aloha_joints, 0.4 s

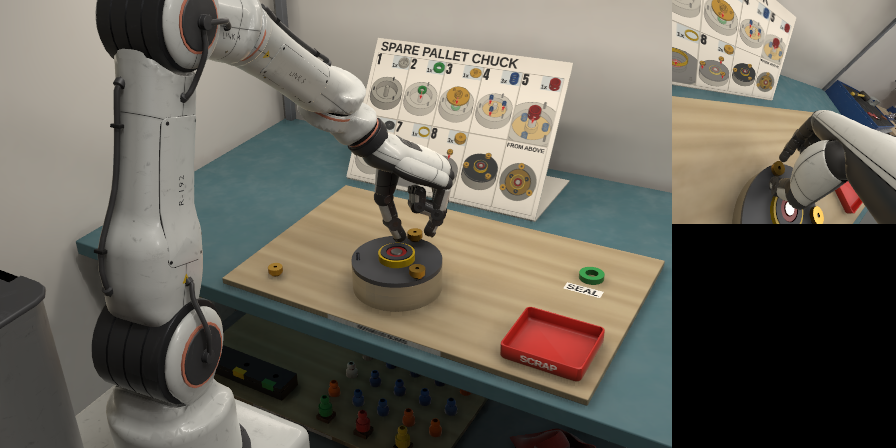R joints -5 8 118 -60 43 72, 614 -36 91, 0 0 -100, 73 -69 0, 17, tips 22 40 176, 22 93 178, 10 63 91, -14 60 81, -32 59 73. Torso joints 481. Base. Camera -450 -595 776, 72 49 -49, 53 -85 -6
[-0.091, 0.147, 2.062, -1.039, 0.759, 1.264, 0.12, 0.022, 0.040, 0.176, 0.022, 0.093, 0.178, 0.010, 0.063, 0.091, -0.014, 0.060, 0.081, -0.032, 0.059, 0.073, 0.481, 0.000, 0.000, 0.000]

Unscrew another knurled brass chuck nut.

[-0.097, 0.149, 2.050, -1.042, 0.793, 1.273, 0.16, 0.022, 0.036, 0.176, 0.021, 0.097, 0.178, 0.009, 0.062, 0.102, -0.014, 0.057, 0.091, -0.030, 0.056, 0.084, 0.481, 0.000, 0.000, 0.000]
